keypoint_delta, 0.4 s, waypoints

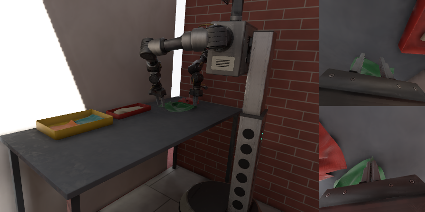R 302 414 1718, -1 100 0, 53 0 -85, 2. L 28 385 1568, 24 95 22, -68 0 73, 41. Base. Camera 448, 1 25 97, 100 -4 0

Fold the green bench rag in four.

R500500501502500496497500503 L574504544476512458448512466 B500500500
